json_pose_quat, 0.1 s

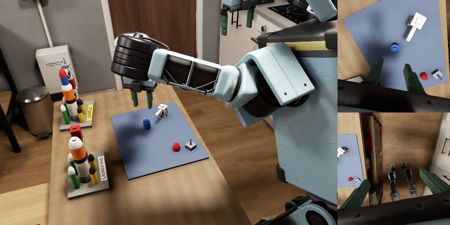R 432 2 344, 0 0 -100, 0 -100 0, 110. L 482 396 133, 0 2 -100, -74 -67 -1, 46. Base. Camera -395 772 768, 71 -39 -58, -52 -85 -6
{"right": {"position": [0.432, 0.002, 0.344], "rotation": [0.000, -1.000, 0.000, -0.001], "gripper": 0.110}, "left": {"position": [0.482, 0.396, 0.133], "rotation": [0.007, -0.914, 0.405, 0.005], "gripper": 0.046}, "base": [0.000, 0.000, 0.000]}

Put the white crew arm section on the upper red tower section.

{"left": {"position": [0.501, 0.351, 0.116], "rotation": [0.006, -0.896, 0.444, 0.003]}}
